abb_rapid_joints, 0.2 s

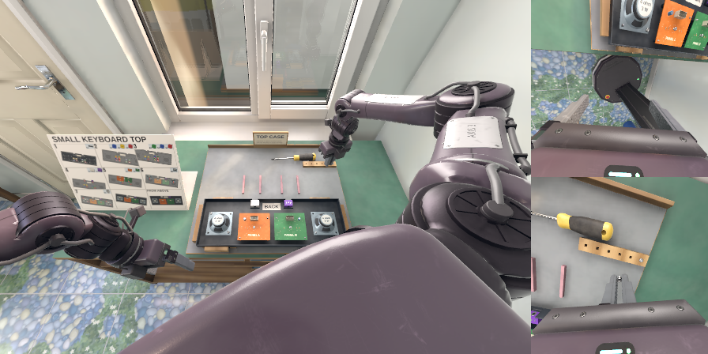R joints 79 70 -110 71 -59 6 -77, 442 -531 77, 1 0 -100, -17 -99 0, 8. L joints 100 47 -121 120 -57 13 131, 329 122 175, -26 -25 -93, -46 -82 35, 110. Torso joints 772. Base. Head -30 55. Camera 118 -38 732, 49 -29 -82, -50 -87 0
T_ROB_R: MoveAbsJ [78.7,69.8,-109.8,70.7,-59.4,5.6,-76.9], vmax, fine, tool0;
T_ROB_R: g_MoveTo 7.7;
T_ROB_L: MoveAbsJ [100.2,46.9,-121.0,120.4,-56.9,13.5,130.8], vmax, fine, tool0;
T_ROB_L: g_MoveTo 110.0;
Set_torso [772.5];
Set_base [0.0,0.0,0.0];
Set_head [-30.0,55.0];

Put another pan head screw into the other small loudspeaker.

T_ROB_R: MoveAbsJ [81.8,75.9,-111.3,85.4,-60.6,0.3,-95.7], vmax, fine, tool0;
T_ROB_R: g_MoveTo 0.0;
T_ROB_L: MoveAbsJ [100.2,46.8,-121.0,120.3,-56.9,13.5,130.8], vmax, fine, tool0;
